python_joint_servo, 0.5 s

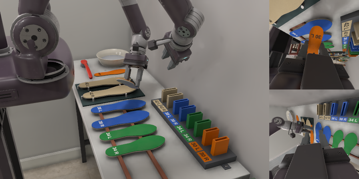R joints 7 15 49 78 56 54 -56, 475 -90 266, 10 66 -74, 18 -75 -64, 34. L joints 1 46 37 74 35 53 21, 399 88 110, -36 -47 -81, 78 -63 2, 41. Torso joints 807. Base. Camera 75 -867 598, 30 84 -46, 94 -33 0
right.servo_j([0.123, 0.255, 0.858, 1.353, 0.975, 0.939, -0.975])
right.gripper.move(0.034)
left.servo_j([0.009, 0.805, 0.640, 1.284, 0.617, 0.934, 0.375])
left.gripper.move(0.041)
torso.move(0.807)
base.move(0.000, 0.000, 0.000)

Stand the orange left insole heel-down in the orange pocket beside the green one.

left.servo_j([0.040, 0.761, 0.675, 1.318, 0.931, 0.910, 0.447])
left.gripper.move(0.036)
